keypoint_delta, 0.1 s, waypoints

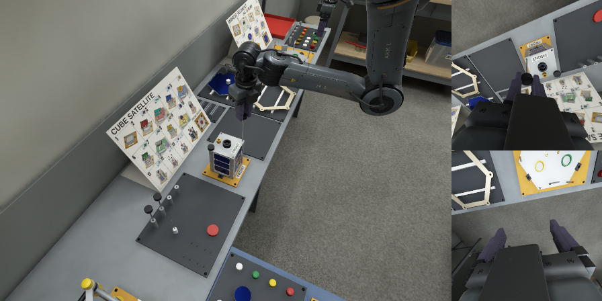R 465 584 1263, 0 100 0, 42 0 91, 94. L 62 598 669, 0 100 0, -83 0 -56, 24. Base. Camera 862, 0 76 65, 100 0 0

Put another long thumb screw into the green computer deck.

R500501500 L501510500520500513481500487 B500500500
